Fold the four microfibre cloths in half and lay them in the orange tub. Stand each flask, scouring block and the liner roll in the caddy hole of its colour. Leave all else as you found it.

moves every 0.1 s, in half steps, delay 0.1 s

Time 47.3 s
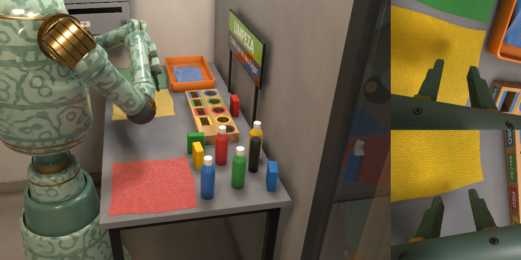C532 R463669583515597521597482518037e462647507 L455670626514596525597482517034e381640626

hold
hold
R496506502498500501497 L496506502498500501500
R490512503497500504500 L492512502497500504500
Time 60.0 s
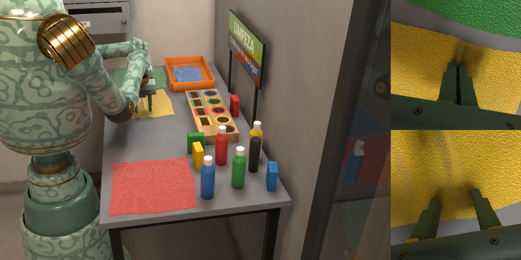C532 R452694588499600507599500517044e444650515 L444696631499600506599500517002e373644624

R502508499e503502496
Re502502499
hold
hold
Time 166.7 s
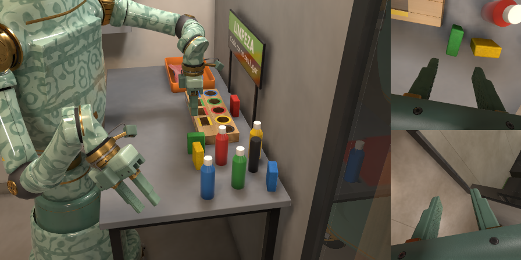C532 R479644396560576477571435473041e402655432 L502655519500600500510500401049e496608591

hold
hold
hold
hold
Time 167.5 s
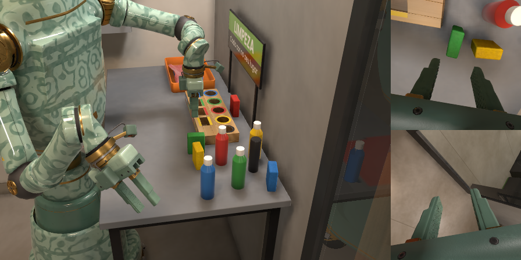C532 R479644396560576477571435473041e402655432 L503658520500600500510500400046e496609591

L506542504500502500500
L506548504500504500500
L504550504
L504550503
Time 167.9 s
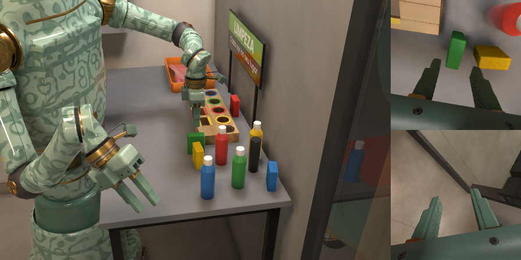C532 R479644396560576477571435473041e402655432 L504667521500600500508500400043e493615592

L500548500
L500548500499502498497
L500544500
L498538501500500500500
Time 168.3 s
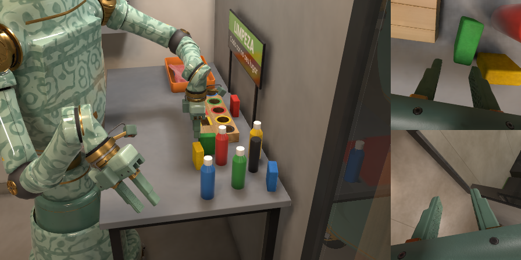C532 R479644396560576477571435473041e402655432 L505677521500600500507500400040e490622591

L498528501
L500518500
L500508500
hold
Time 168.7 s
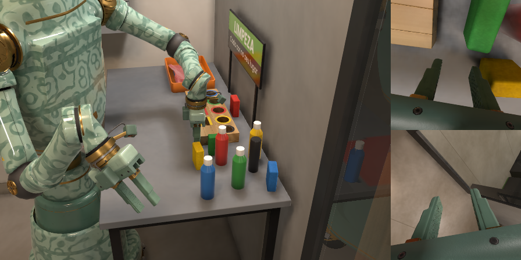C532 R479644396560576477571435473041e402655432 L505684521500600500507500400040e488625591

hold
L497486499499500498500
L496472500500498496503
L495458498499498494500
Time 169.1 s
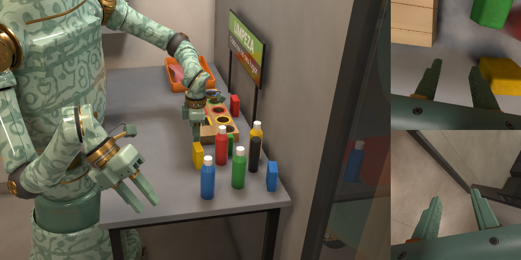C532 R479644396560576477571435473041e402655432 L504682521501600500507500400040e488625591

L492452497501498493505
L490458494503496487500
L488472490502494481507e505494488
L488484479504494476500e505504473
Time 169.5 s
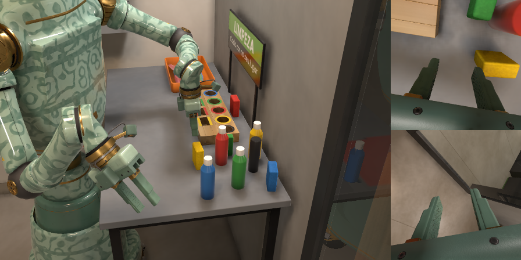C532 R479644396560576477571435473041e402655432 L503673519510600501510500400054e491620591

L487490469506492472508
L489492456505492469500
L489492452505494469507
L493494454505492469500
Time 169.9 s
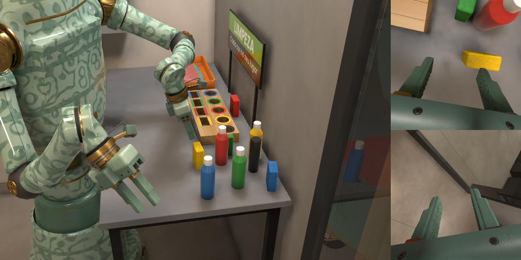C532 R479644396560576477571435473041e402655432 L500671513528596504515500401062e493621582

L498496456505492469500
L503504465505494473500
L504512476505496478500
L504520485503498483500
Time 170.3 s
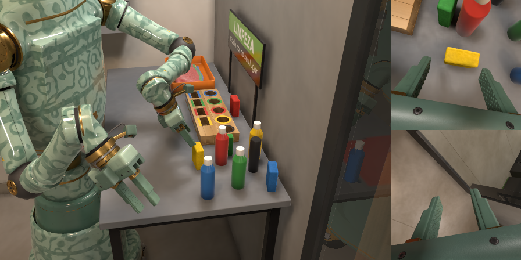C532 R479644396560576477571435473041e402655432 L500671503550586511520500402069e493621568

L502522490501498488503
L500514496
hold
hold
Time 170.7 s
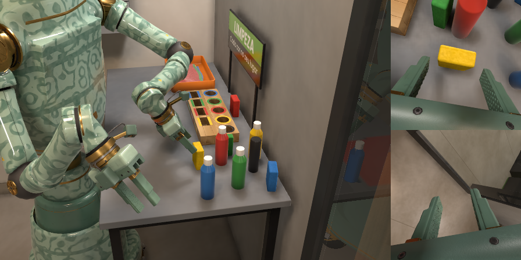C532 R479644396560576477571435473041e402655432 L501675501556582512521500402072e491623563

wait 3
L503502501
L505506502
L510510502
L513516503
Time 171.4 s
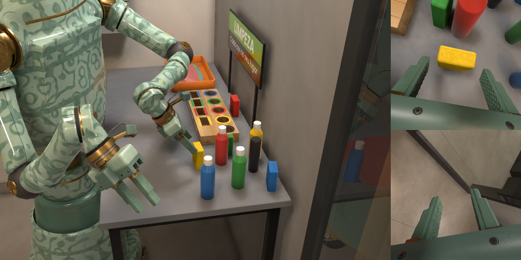C532 R479644396560576477571435473041e402655432 L501676501556582512521499402072e491624564

L515518504
L515520504
L513518503
L512516501
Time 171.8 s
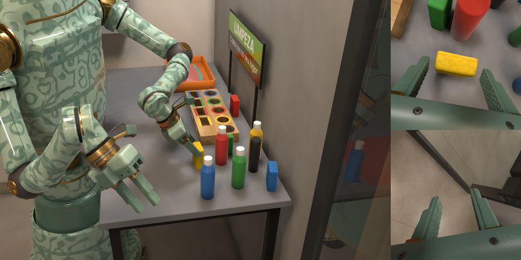C532 R479644396560576477571435473041e402655432 L505680502556582512521500402072e491625565

L510512502
L505508502500500500500
hold
hold
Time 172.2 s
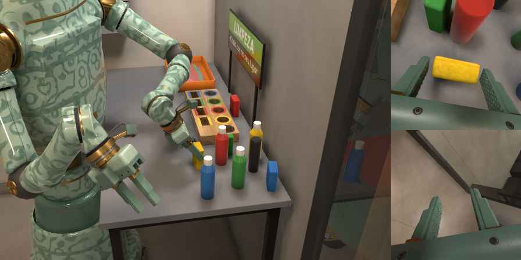C532 R479644396560576477571435473041e402655432 L507683502556582512521500402072e490626565

L500498500
hold
L500498500500500500497
hold
L500500500500500500497
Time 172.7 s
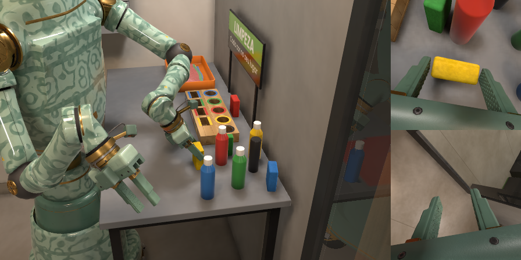C532 R479644396560576477571435473041e402655432 L507683502556582512521500402069e490625565

hold
L498500501500500500497
L498498501
L498498501500500500497
